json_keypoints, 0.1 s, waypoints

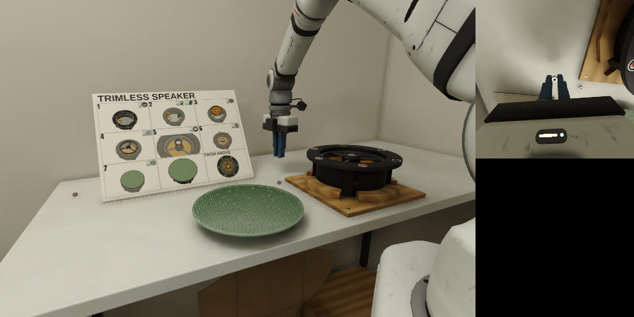R 481 -504 67, 0 0 -100, -91 41 1, 10. Camera 174 239 276, 51 -82 -27, -85 -52 -2
{"arm": {"points": [481.3, -504.9, 187.5, 494.6, -510.5, 67.4, 467.3, -498.1, 67.6]}}

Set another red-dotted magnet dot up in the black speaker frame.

{"arm": {"points": [454.5, -518.4, 207.7, 463.1, -521.9, 87.6, 444.3, -513.3, 87.8]}}
